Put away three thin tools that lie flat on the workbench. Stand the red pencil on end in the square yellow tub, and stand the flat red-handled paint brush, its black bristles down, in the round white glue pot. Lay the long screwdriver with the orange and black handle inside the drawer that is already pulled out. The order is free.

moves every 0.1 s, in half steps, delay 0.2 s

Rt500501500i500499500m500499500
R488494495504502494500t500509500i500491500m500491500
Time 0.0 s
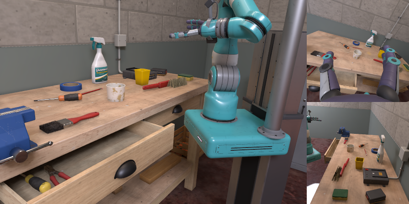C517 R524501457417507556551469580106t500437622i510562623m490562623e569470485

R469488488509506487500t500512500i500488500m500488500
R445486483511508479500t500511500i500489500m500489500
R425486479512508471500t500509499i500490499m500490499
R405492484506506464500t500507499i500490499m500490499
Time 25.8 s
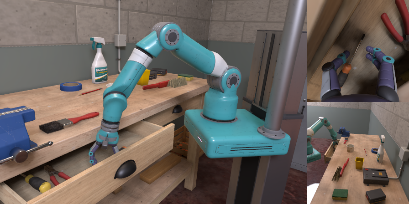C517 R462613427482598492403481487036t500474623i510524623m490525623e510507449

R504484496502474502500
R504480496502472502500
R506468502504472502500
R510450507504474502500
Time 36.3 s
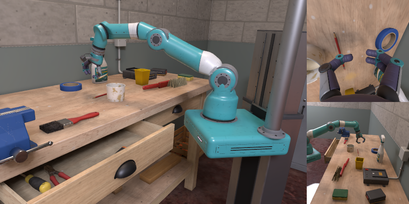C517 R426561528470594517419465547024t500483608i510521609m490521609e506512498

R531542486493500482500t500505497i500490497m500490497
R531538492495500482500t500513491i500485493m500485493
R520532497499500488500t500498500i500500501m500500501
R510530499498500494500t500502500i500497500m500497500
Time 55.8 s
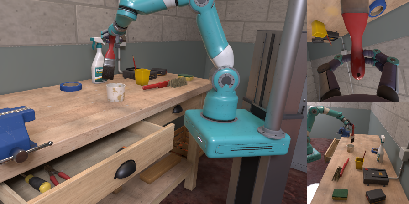C517 R452518525459553575409487460022t500481608i510516609m490518608e540476477

R499510510510494493500m500490495
R500504504
hold
hold
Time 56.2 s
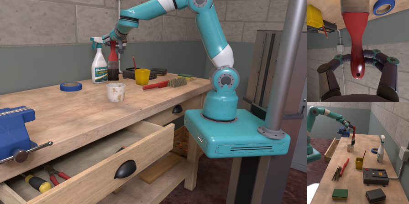C517 R453520530458546578412500453022t500480608i510516609m490518608e539476478

R504472498498500504500
R506448498496500506500
R510446499488500501500
R508462498482500497500
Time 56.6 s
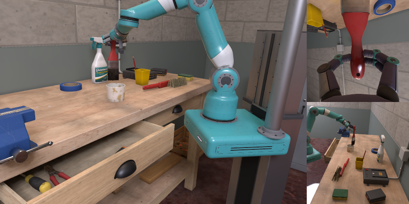C517 R453518530457546578412499453022t500480608i510516609m490518608e540476478

R502502500484500493500t500512494i500490494m500489494
R496536502489498491500t500513493i500489493m500488493
R494546502493498492500t500515492i500487493m500487493
R498540502495500492500m500486493
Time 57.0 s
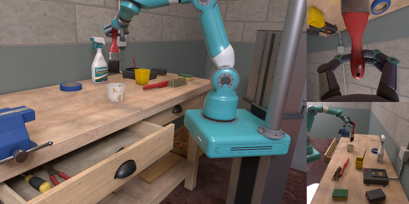C517 R454512530458555573412495453022t500480608i510516609m490518608e543475479

R500522500i500487493
R500508500
hold
hold
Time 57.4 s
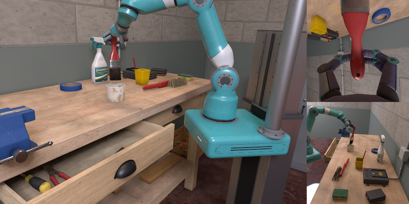C517 R454520530461560570412498453022t500480608i510516609m490518608e540476480

R498512504494500498500
R496526508488500495500
R495538514484500493500
R493544516483498491500
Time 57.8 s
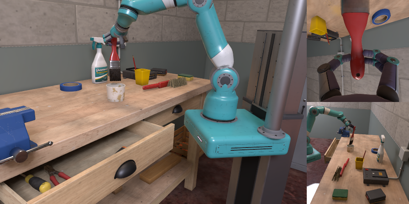C517 R454521530461561569412498453022t500480608i510516609m490518608e539476480

R493548518483498491500
R493552516480500493500
R493548516482500493500
R493544516484498493500
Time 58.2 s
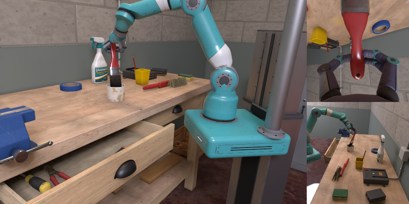C517 R452531533465572560412498452022t500480608i510516609m490518608e535479483

R493540512484498493500
R495534510486500495500
R496528508490500495500
R498524506492500498500
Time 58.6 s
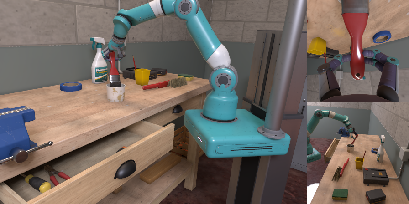C517 R451541536469581551412496452022t500480608i510516609m490518608e530483488

R498520504494498498500
R498514504494498498500
R498506502
R500502502
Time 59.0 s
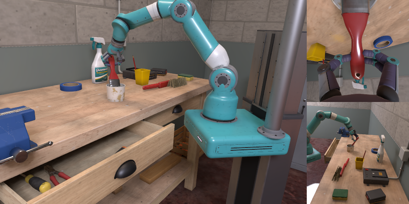C517 R450547537471584545412495452022t500480608i510516609m490518608e527485490

hold
hold
Rt500512495i500490495m500489495
Rt500504498i500496498m500496498
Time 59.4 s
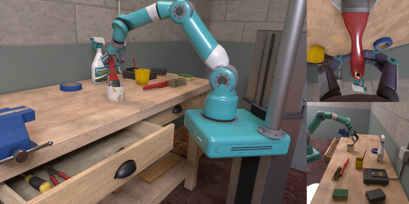C517 R450548538471585544412495452022t500480608i510516609m490518608e526485491

Rt500499500i500501500m500501500
Rt500498500i500502500m500502500
Rt500497500i500504500m500503500
Rt500496500i500505500m500503500
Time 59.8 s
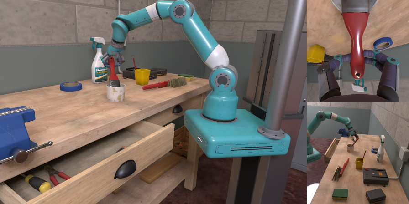C517 R450548538471585544412495452024t500479608i510516609m490518608e526485491

Rt500494499i500508500m500506500
Rt500496500m500505501
Rt500498500
hold
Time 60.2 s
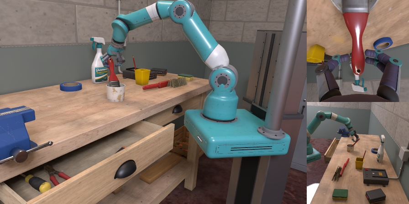C517 R450548538471585544412495452032t500475608i510521609m490522608e526485491

hold
hold
hold
hold
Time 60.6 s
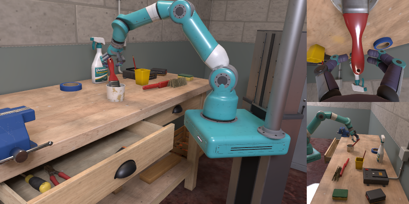C517 R450548538471585544412495452038t500473608i510525609m490526609e526485491

R504486492t500494502i500508504m500508503
R511470483t500490507i500515511m500514511
R516462475t500488511
R518458471m500508507
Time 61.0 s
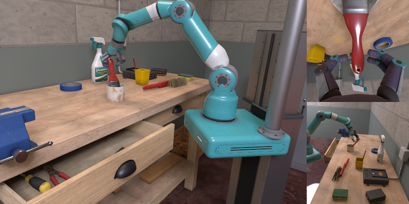C517 R450547537471585544412495452040t500472609i510527610m490527610e527485490

R520454467
R522452465t500499501i500500501m500501501
R520452469
R515454477t500500499
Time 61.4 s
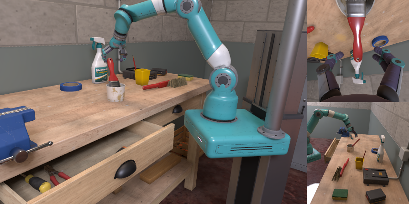C517 R454538531471585544412495452065t500460619i510541620m490540620e533480486

R511460483t500499499
R509468487
R504482492
hold
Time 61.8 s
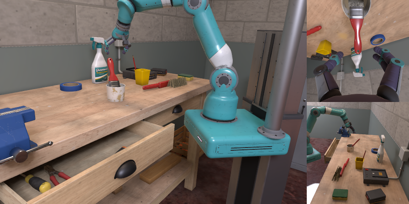C517 R458528525471585544412495452066t500460619i510540620m490541620e538477483

hold
hold
hold
hold
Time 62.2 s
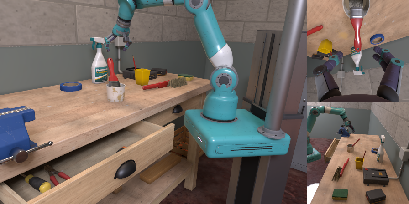C517 R458525524471585544412495452067t500459619i510540620m490541620e538477483

hold
hold
hold
hold
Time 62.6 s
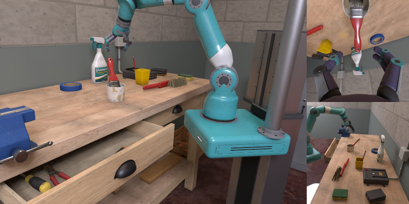C517 R458525524471585544412495452067t500459619i510540620m490541620e538477483

hold
hold
hold
hold
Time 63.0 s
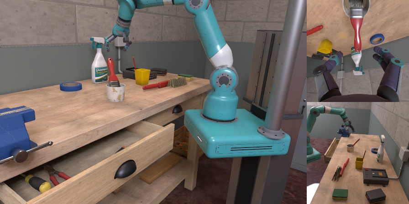C517 R458525524471585544412495452067t500459619i510540620m490541620e538477483

hold
hold
hold
hold
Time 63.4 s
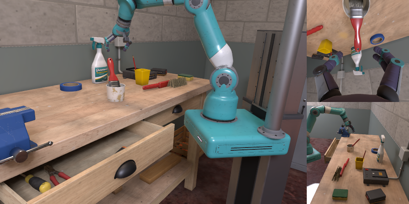C517 R458525524471585544412495452067t500459619i510540620m490541620e538477483

done
